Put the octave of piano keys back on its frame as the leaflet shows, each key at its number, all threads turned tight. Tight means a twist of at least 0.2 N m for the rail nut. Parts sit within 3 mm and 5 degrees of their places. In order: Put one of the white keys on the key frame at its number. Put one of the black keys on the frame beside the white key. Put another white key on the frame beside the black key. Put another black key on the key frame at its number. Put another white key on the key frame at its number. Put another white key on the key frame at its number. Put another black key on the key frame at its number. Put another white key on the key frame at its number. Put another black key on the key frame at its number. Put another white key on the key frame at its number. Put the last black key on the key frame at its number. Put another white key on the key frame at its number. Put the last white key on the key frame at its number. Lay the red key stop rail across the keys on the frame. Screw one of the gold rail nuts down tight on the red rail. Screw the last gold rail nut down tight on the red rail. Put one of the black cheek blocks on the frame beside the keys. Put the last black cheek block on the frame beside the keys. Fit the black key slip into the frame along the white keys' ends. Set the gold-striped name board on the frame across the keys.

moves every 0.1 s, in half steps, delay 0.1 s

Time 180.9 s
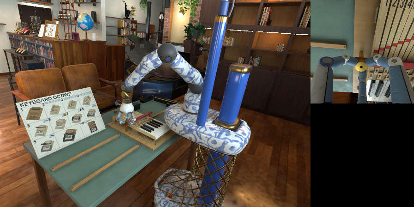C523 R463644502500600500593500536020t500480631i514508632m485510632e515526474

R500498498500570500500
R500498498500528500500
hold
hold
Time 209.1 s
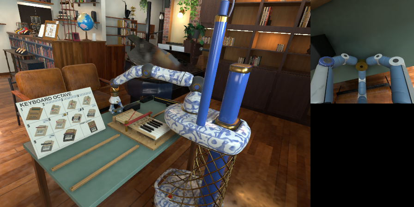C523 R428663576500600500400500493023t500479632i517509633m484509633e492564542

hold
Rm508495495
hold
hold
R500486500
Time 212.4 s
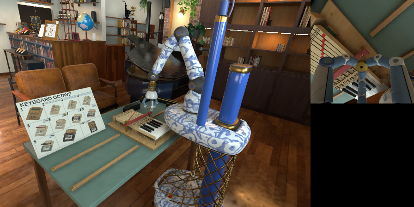C523 R501638548500600498594500467021t500480632i516509631m485508632e539504547

R500518504502500500500e487512510
R500518504e487512508
R500518502e483512504
R500516500e486510502
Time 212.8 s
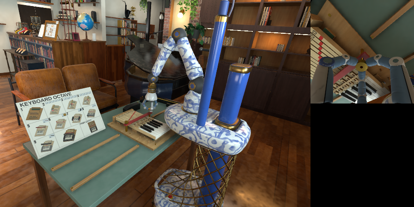C523 R501642549500600500594500467021t500480632i516509631m485508632e536506549

R500512500e488506503
Re492504501
Rm509494494
Rt500507497i491496495m510493493
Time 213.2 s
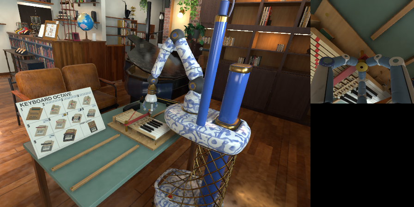C523 R501644550500600500595500467021t500480632i516509631m485508632e534508550

Rt500508496i490495494m511493492
R500502500500504500500i489495493
R500500500500520500500
R500498500500542500500
R500498498500572500500t500506497i491496495m509493494
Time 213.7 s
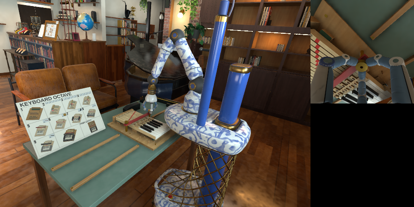C523 R501644550500600500592500462020t500480632i516509631m485508632e534508549

R500498498500600500500i493497496m508494495
R500496498500612498500i491496495m509493494
R500498498500614500500t500508496i490495494m510493493
R500498498500614500500t500508495m511492492
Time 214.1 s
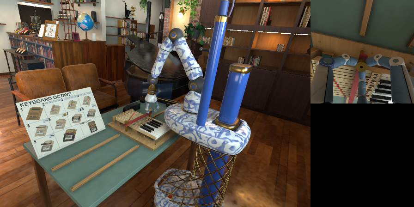C523 R500644549500600500550500413021t500480632i516509631m485508632e531507544

R500498498498614500500
R500498498498614500500
R500498498500614500500
R500498498500614500500
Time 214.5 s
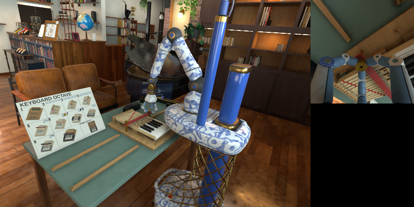C523 R500644549500600500469500405020t500480632i515508631m485508632e528506539

R500498498500614500500
R500498498500614500500e484502466
R500498498500614500500
R500498500500614500500
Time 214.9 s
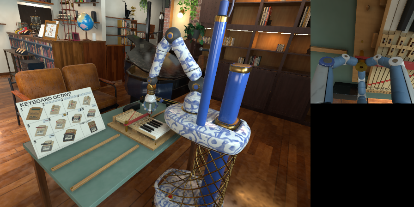C523 R500644549500600500408500460020t500480632i515508631m484507632e525506532

R502498500500614500500
R500498500500616502500
R500498500500614502500
R502498500500614500500e484506464
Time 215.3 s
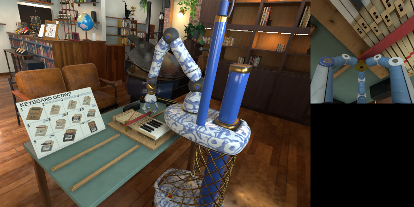C523 R499644550500600500409500542020t500480632i515509631m484508632e522507526

R502498500500614500500
R502498498500614502500
R502498500500614502500
R502498500500614500500e481514457
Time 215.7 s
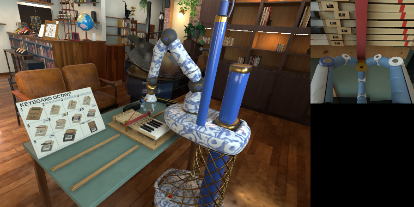C523 R500644550500600500471500596020t500480631i515509632m484508632e519509520

R502498500500614500500
R502498498502614500500
R502498500502614500500
R502498498500614500500
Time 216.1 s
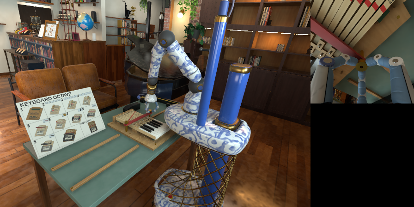C523 R500644550500600500552500585020t500480632i515509632m485508632e515512512

R504498499500614502500
R504498499502614500500
R504498499502614500500
R502498498500616500500e483524460
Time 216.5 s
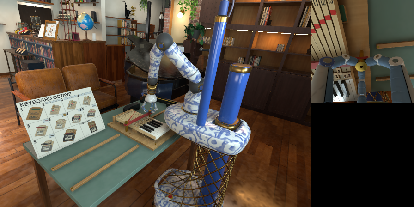C523 R500644550500600500598500519020t500480632i516508632m485508632e512515504

R504498499500616500500
R504498499502614500500
R504498499502614500500
R504498499500614500500
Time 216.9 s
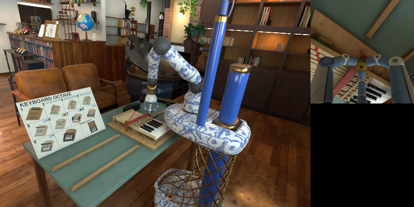C523 R500644549500600500579500439020t500480632i515508632m485507632e508520497

R502498498500608502500e489524472
R504498499500570500500
hold
hold
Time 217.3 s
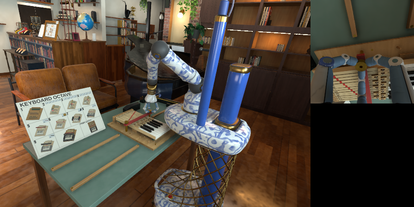C523 R500644549500600500520500402020t500480632i515508632m484507632e506525491

hold
R504498500500494500500t500504498i495498497m506496496
R502498500500484500500t500501500i499500500m501500500
R500496502500468500500t500499500i501500500m499500500
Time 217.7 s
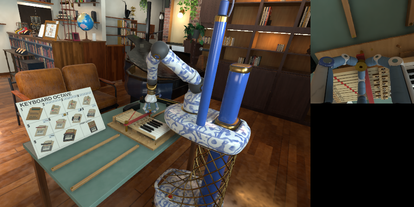C523 R500644549500600500519500402020t500480632i515508632m484507632e506525491

R500496502500450500500t500498500i502500500m499501500
R500498502500422500500t500498499i502501499m499501499
R500500502500396500500t500497499i502501499m499501499e511480526
R500500502500382498500t500496500i505503500m495504499
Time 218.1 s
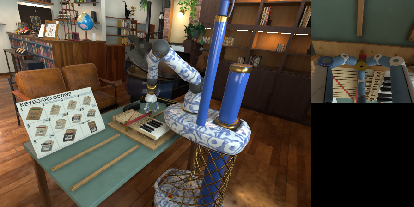C523 R500644549500600500553500415025t500477632i517509632m482508633e507522494

R500500502500380498500t500498501m495505500
R500498502500380500500m497504500
R500498504498380500500e514476536
R498500502500382500500i501501501
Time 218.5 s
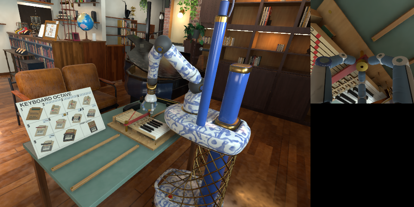C523 R500644550500600500599500486034t500474633i521512632m477512632e510517501

R498500500500382500500
R498500500500380498500
R498498502500380498500
R498500500498382500500
